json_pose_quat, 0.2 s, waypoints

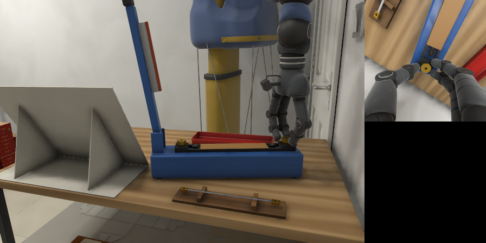R 499 -858 108, 0 0 -100, -77 64 1, 25, tips 0 -24 176, 15 23 178, -15 23 178. Base. Camera 694 -1597 356, -57 78 -27, 81 58 -4
{"arm": {"position": [0.499, -0.858, 0.108], "rotation": [0.001, 0.425, -0.905, -0.003], "gripper": 0.025, "thumb": [0.000, -0.024, 0.176], "index": [0.015, 0.023, 0.178], "middle": [-0.015, 0.023, 0.178]}, "base": [0.000, 0.000, 0.000]}

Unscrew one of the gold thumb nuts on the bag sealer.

{"arm": {"position": [0.498, -0.859, 0.108], "rotation": [0.002, 0.227, -0.974, -0.002], "thumb": [0.000, -0.025, 0.176]}}
